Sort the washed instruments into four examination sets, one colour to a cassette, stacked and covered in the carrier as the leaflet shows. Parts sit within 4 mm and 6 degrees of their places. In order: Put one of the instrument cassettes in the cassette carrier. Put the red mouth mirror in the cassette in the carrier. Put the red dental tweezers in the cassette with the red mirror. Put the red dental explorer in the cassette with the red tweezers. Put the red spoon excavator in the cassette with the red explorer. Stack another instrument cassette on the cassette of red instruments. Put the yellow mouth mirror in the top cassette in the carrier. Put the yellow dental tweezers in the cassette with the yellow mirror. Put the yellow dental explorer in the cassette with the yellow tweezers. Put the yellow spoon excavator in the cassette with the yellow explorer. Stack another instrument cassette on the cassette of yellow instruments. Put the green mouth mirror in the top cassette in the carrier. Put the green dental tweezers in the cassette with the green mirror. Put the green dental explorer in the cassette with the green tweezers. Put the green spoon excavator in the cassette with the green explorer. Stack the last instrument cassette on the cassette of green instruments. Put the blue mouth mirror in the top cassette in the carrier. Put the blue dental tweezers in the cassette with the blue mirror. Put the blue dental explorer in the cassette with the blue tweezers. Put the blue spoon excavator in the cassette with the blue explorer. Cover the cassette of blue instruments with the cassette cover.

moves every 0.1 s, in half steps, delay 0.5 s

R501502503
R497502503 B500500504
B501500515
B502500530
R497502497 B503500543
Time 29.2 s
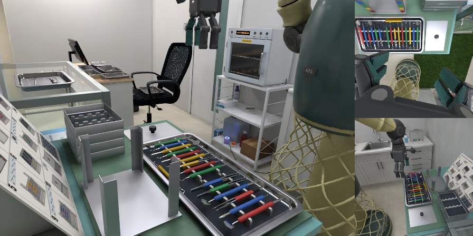C521 R517511431500600500476500597112e567393527

R497504495 B504500554
B504500564
R496506492 B505500570
R496506492 B505500572
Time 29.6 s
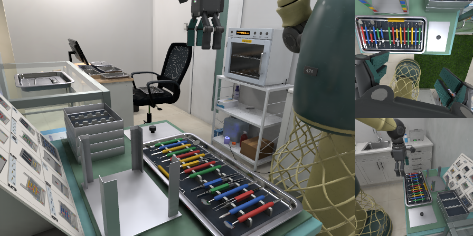C521 R518511427500600500473500596112e566393525

B505500571
B505500567
B504500560
B503500549
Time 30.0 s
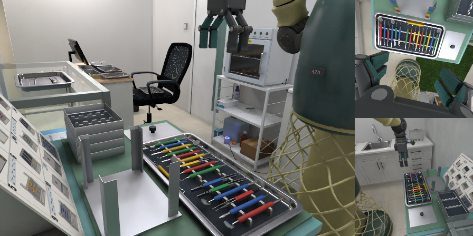C521 R529511402500600500457500590112e559393507

B503500535
R532496487 B502500522
R516502490
R498498508
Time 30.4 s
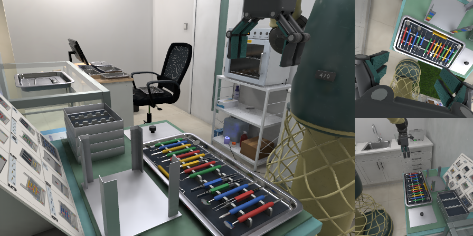C521 R543513372501600501439500579112e556393482

hold
hold
hold
hold
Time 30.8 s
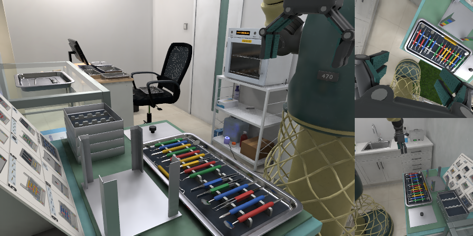C521 R557512361499600500432499573112e560391468

hold
hold
hold
hold
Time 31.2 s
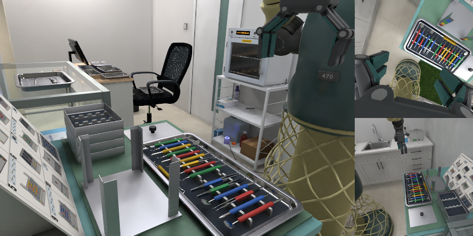C521 R554512363500600500432500573112e559391469

hold
hold
hold
hold
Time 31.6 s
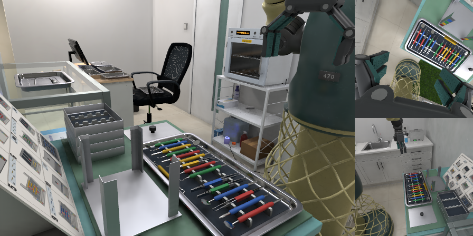C521 R556511363499600500432500573112e560391469

hold
R488500511500500500466
R475498519
R447500533500502500500
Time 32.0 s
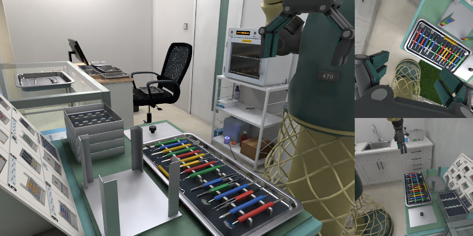C521 R556511363500600500432500573112e559391469

R422502546500504500500
R404502555500504500500e437524532
R394500560499504502500e433526539
R391500564499504502500e435528538
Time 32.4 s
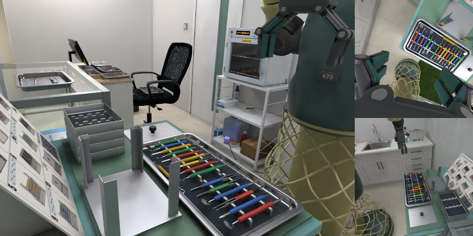C521 R554511364500600500432500573108e559391470

R393500564500506500500e440528535
R393500564e441532532
R392500562501504503500e443534528
R390500561501506503500e446534525
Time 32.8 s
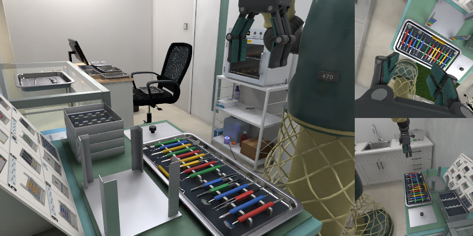C521 R536511374500600500434500575078e552392479

R392500562e446536523
R392500562501504503500e447538521
R391500564501506503500e448540517
R389500563499506502500e449540515
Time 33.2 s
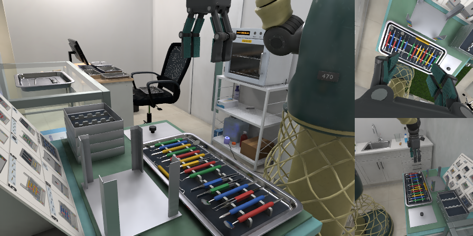C521 R512511387500600499436501577078e541395492

R392500562499504502500e450542511
R392500562501504503500e450544505
R392504562501504503500e451548501
R395516559499506502500e449550494
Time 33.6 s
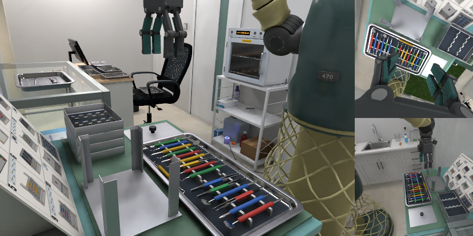C521 R487511400500600500439500579078e532400504

R401536558501506503500e445556487
R418564547501506503500
R438592537499506502500
R464612522499506502500
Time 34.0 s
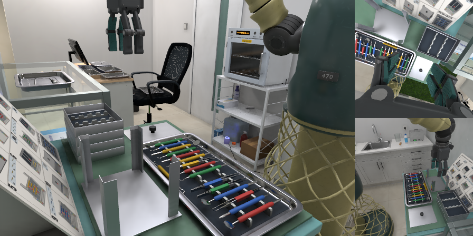C521 R463511414500600499442501581078e524407513

R484618510e449560450
R499610502501504503500e453558449
R504592499
R504564499499502502500
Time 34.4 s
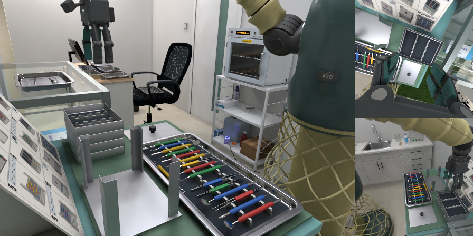C521 R443522425500600499445501584078e515416517

R504536499
R504516499
R506510502
hold
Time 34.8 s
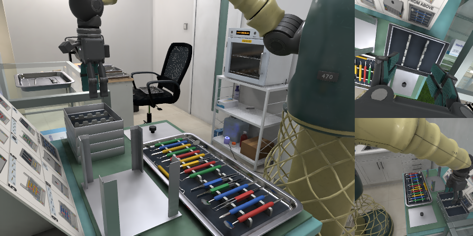C521 R439546427500600500448500585078e507426513

hold
hold
hold
hold
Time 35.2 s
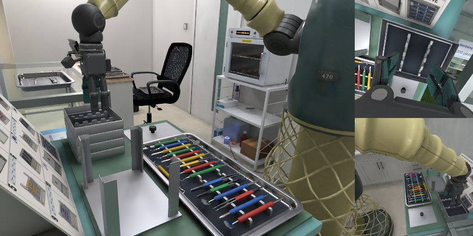C521 R439554427499600500448500586078e505429509

R502500501
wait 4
R504498501
R506498502
hold
hold
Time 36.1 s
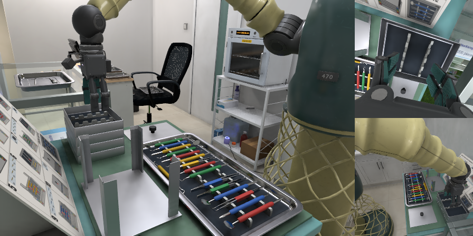C521 R439554427499600500448500586078e504429509

hold
R499512497
R497526495
R499538497
R500538500e473542468
R504530501
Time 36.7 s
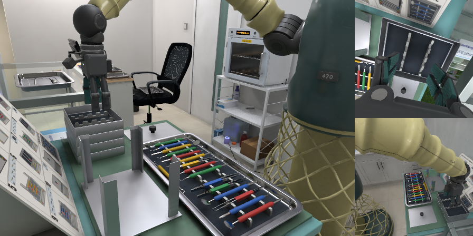C521 R440554427499600500448500586078e505429509

R504518501500500500500
R504508501
R502502501500500500480
hold
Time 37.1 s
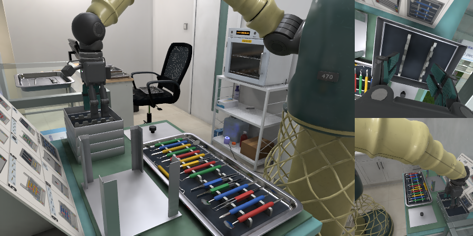C521 R439560426499600500448500586078e503431507

hold
hold
R504496501
R504482501
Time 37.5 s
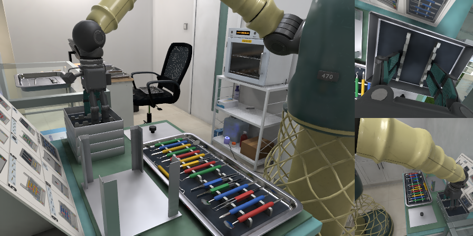C521 R439564426500600500449500586078e501434506

R504462499
R511434487
R521416467e512484475
R541426438e513486447
R557450409e512492418
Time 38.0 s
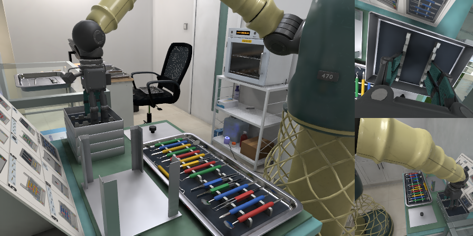C521 R439564426500600500449500586066e501434506

R566478393e508502397
R568494387e505512392
R569500390e506518391
R569498390e510522392
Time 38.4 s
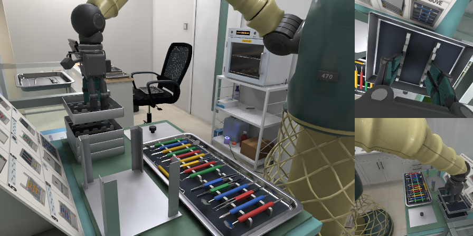C521 R441552423500600499449500586066e505428507

R569498390e512524392
R567498389e513528395
R562500400e513532401
R552502416e511534415
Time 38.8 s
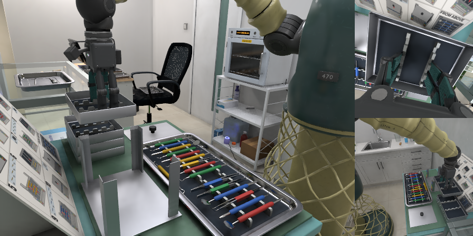C521 R454545401500600500449499586066e510423491

R536508447e501534437
R518512476e493534458
R506512494e488532473
R502508501e487530477
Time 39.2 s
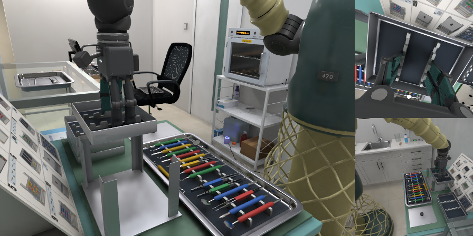C521 R468545376500600500449499586066e516423472

R501504503e488528479
Re489526482
hold
hold
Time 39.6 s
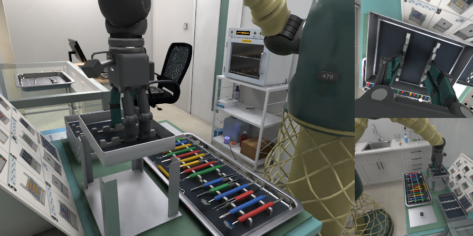C521 R476547363500600500449500586066e519425461

hold
hold
hold
R504508501499500502500
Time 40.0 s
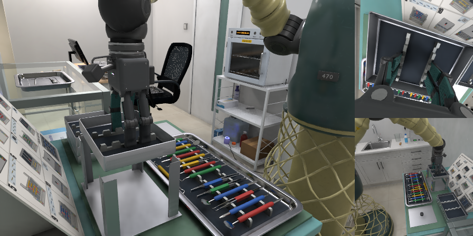C521 R476548363500600500449500586066e519426461

R504518499
R503526499
R502530501
R501542503
R503554503
R503566503e473562466
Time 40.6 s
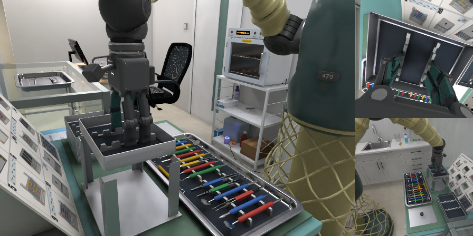C521 R476549363499600500449500586066e519426461

R501574503e471568465
R501578503e474570462
R502574501
R504558501
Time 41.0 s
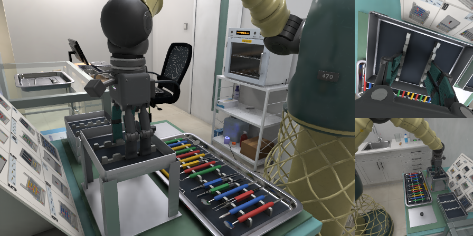C521 R476556363499600500449500586066e518429458

R504542501
R503524503
R503516503
hold
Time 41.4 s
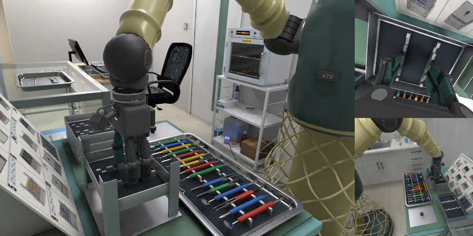C521 R476572363499600500449500586066e514437453

R502502501500500500510
R502502501500500500508
hold
hold
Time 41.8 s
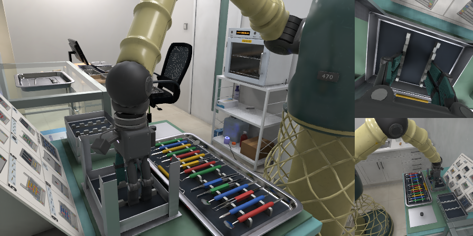C521 R477582363499600500449500586066e513443449

R501496503
R501484503
R502470501
R502450501
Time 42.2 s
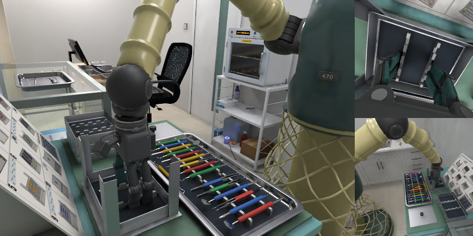C521 R477584363499600500449500586076e513444449

R504432501500500500460e499492510
R502408501500500500460e502480520
R506394502500500500460e509474518
R527394496500500500466e518468510
